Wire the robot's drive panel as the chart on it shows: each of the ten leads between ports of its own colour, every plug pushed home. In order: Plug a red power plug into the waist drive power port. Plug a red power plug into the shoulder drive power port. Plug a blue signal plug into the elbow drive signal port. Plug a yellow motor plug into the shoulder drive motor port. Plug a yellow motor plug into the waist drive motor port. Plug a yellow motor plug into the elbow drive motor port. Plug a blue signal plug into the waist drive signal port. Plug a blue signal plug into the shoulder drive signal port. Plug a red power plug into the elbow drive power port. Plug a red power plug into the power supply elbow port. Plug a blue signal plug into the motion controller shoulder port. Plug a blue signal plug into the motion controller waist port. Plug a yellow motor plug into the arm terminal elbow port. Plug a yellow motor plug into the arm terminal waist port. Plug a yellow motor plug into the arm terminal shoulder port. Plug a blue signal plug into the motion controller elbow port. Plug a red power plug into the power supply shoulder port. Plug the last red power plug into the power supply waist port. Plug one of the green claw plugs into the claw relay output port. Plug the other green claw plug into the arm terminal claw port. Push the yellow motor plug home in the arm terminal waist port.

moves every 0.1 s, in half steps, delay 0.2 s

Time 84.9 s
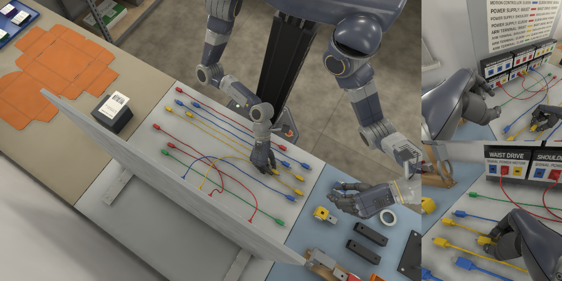C567 R552759329550580467445500416001t515535625i517558627m506544572r490540564l479539557e490735427 L582696293450579535572516567012t515472624i515434625m507456574r490460566l479461560e632713347

R500472502m500500497l500500498e491494483
R498464502t506521493m500500497r500500497l500500498
R498474500
Rt509521493m500500497r500501497l500501498
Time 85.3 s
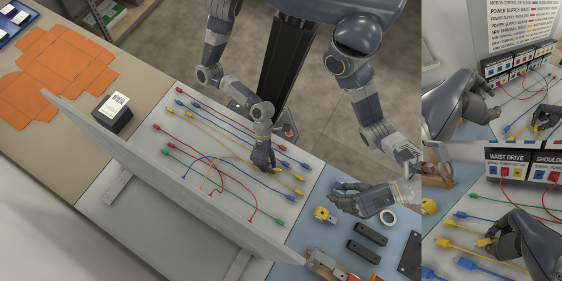C567 R552754329550580467445500416000t510536624i522556627m506544568r490540561l479540555e489735425 L582696293449579535572516567012t515472624i515434625m507456574r490460566l479461560e632713347

hold
hold
R498500502502506498500t510520493i498478491m500501497r500501498l500501498
R499502504506514497500
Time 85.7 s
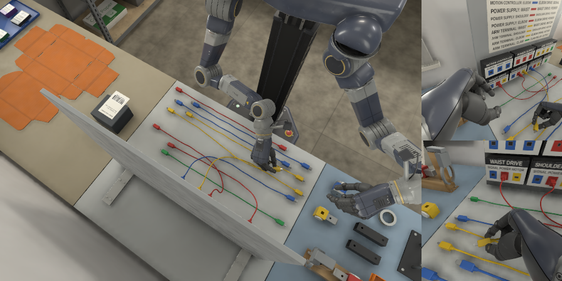C567 R552754329550580467445500416000t511536625i522557627m506544566r490541558l478540553e489734424 L582696293450579535572517567012t515472624i515434625m507456574r490460566l479461560e632713347

R501502504509516496500
R500504502509516496500t506521492i504477491r500501499
R498506502509518496500t501521492
R501504504511520496500
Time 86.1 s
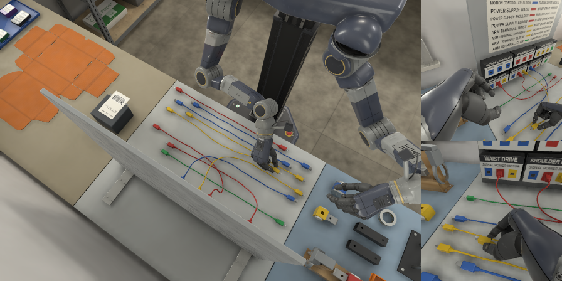C567 R552754329549580467438506422001t519535625i516558627m506545563r490542556l478541551e490734421 L582696293450579535572517567012t515472624i515434625m507456574r490460566l479461560e632713347

R501504504511522496500i496476490r499501500
R500506502511522496500
R500504502511520496500t509519493
R500504502509516496500t510520493i502477491
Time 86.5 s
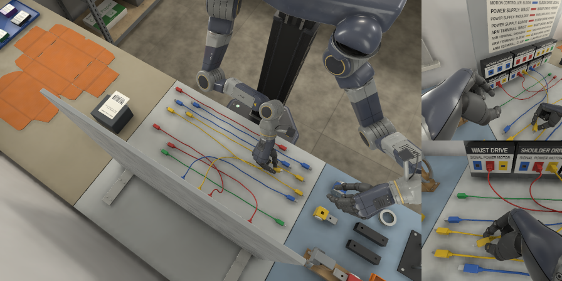C567 R552756329546582466426514434000t511537624i520558627m506545563r490543556l478541551e493732415 L582696293450579535572516567012t515472624i515434625m507456574r490460566l479461560e632713347

R501504504509514496500
R499502504508514497500t503521493i501477491
R498502502508514497500i493477490
R500502502508512497500t507520493
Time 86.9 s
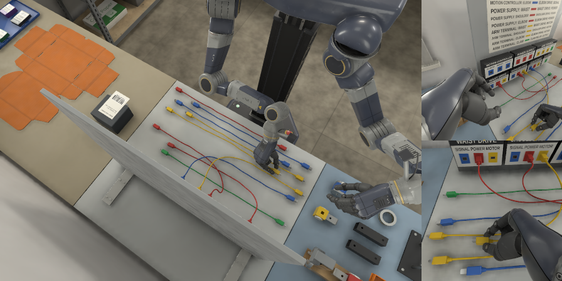C567 R552757329544583466418522446000t514537625i526556627m506545563r490543556l478541551e495731411 L582696293450579535572516567012t515472624i515434625m507456574r490460566l479461560e632713347

R500502502506510499500t509521493i502477491
R500502502504510499500i504479492
R500502502504508497500t503522492
R498502502506508497500
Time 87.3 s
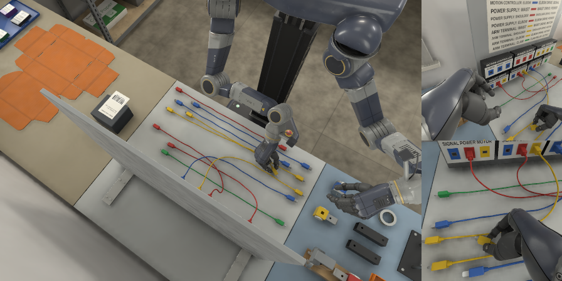C567 R552758329543584467415525454002t518534626i516557627m506545563r490543556l478541551e497729409 L582696293450579535572516567012t515472624i515434625m507456574r490460566l479461560e632713347

R498504502504508499500t499522492i500477491
R500506502502506500500t500516495i498481493
Rt502505498i499494498
Rt504499500i503500500
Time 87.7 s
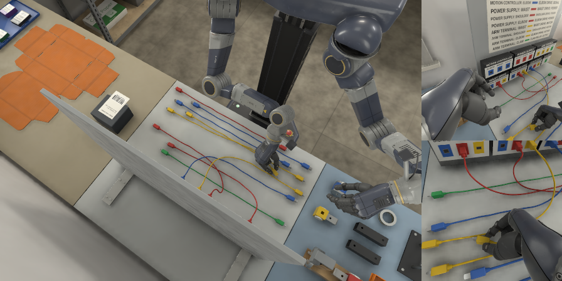C567 R552759329542584467413528460001t516535625i519558627m506545563r490543556l478541551e498729407 L582696293450579535572516567012t515472624i515434625m507456574r490460566l479461560e632713347

Rt503498500i503502500
R498500502t502497500i502503500
Rt501496500i501504500
Rt499492499i499511499m500499505r500498503l500500503
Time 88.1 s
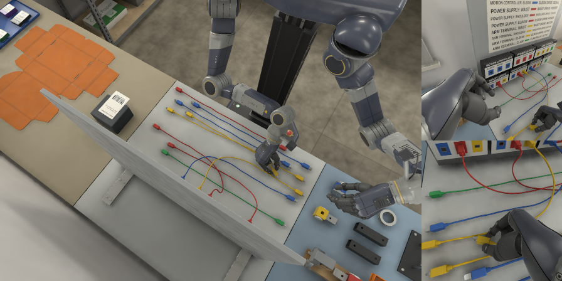C567 R552759329542584467412528461005t518532626i520559627m506545563r490543556l478541551e498729407 L582696293450579535572516567012t515472624i515434625m507456574r490460566l479461560e632713347

Rt498495499i496510498m500498507r501497504l500499503
Rt497499499i493509497m500498508r500498507l501498506
Rm500500506l501499503
Ri496504500m500501504r500500504l500500503
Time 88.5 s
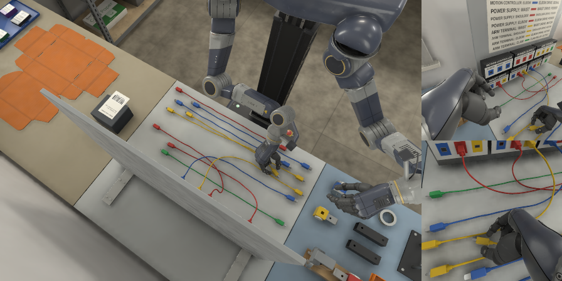C567 R552759329542584467412528460014t517526625i519566625m506543568r490540560l478541554e498729407 L582696293449579535572517567012t515472624i515434625m507456574r490460566l479461560e632713347

Ri496502501l500500502
Rr500500502
Rm500500501
Ri497501501l501500501
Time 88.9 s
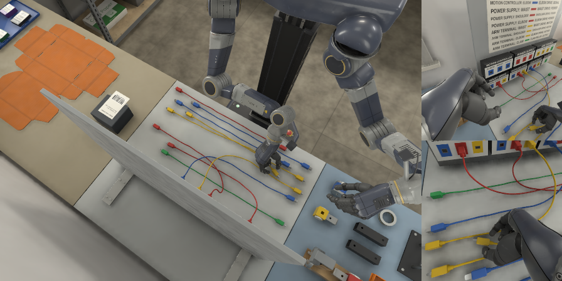C567 R552759329542584466412528460013t515527624i515567625m507543574r490540566l479540559e498729407 L582696293450579535572517567012t515472624i515434625m507456574r490460566l479461560e632713347

Rr500500501
Ri497501501
hold
R499502506
R498488511500498500500
R494472513498494500500e488500500
R492466512492486501500i499499500 L499498504
R491474508489478504500i500498500
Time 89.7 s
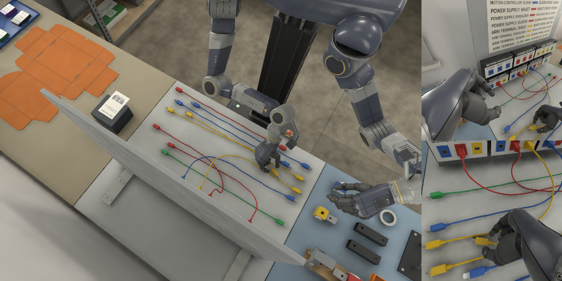C567 R551756330542584467413527458013t515527624i514568626m507543574r490540566l479540559e497729408 L582696293449579535572516567012t515472624i515434625m507456574r490460566l479461560e632713347

R491484506487474506500
R491488506485474507500
R492490503485476505500
R494490503487476505500
